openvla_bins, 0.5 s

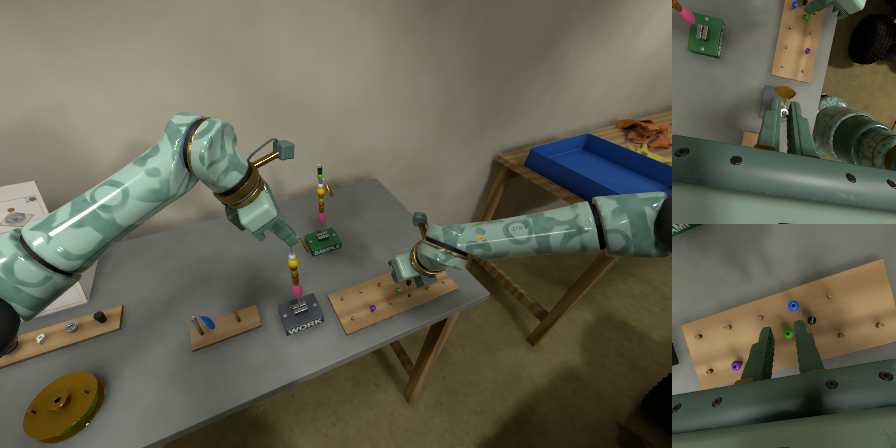R 156 118 692, -16 38 91, 95 -21 25, 24. L -83 21 521, 41 56 72, 39 61 -69, 9. Base. Camera 1463, 0 -75 -66

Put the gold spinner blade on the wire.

128 128 128 128 128 128 55 128 133 133 128 128 128 15 128 128 128
